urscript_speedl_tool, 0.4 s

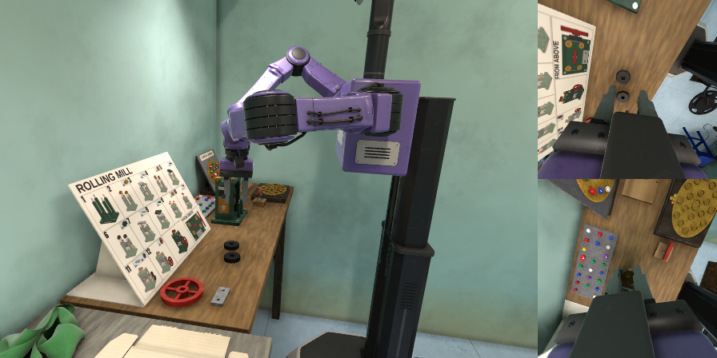R -126 259 1210, -11 94 33, 95 0 32, 24. L -87 300 894, 0 100 0, 100 0 -1, 40. Base. Camera 452, 1 25 97, 100 -4 0

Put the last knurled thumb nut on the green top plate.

speedl(in_tool([-0.053, -0.064, -0.003, 0.00, 0.01, -0.04]), a=5) # right
rq_move(226) # right
speedl(in_tool([0.000, 0.000, 0.000, 0.00, 0.00, 0.00]), a=5) # left
rq_move(146) # left
set_base([0.000, 0.000, 0.000])
